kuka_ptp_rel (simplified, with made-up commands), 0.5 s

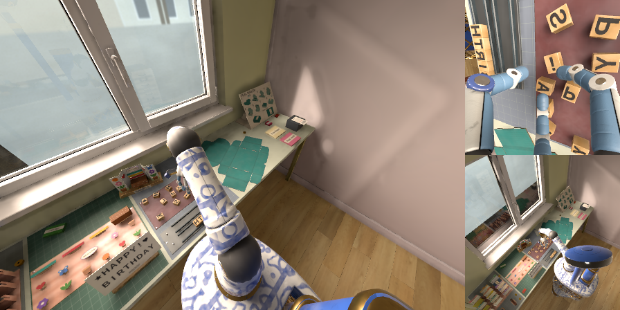R joints 12 53 -6 80 12 73 10, 498 -87 824, -38 23 -90, 75 -49 -44, 43, tips 0 -29 147, 26 15 146, -26 15 146. Torso joints 508. Base. Head -46 44. Camera -3 92 1537, 50 -52 -69, -72 -69 0

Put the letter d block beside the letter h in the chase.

PTP_REL {A1 -0.71, A2 16.18, A3 1.45, A4 -33.09, A5 -10.72, A6 16.58, A7 -16.65}
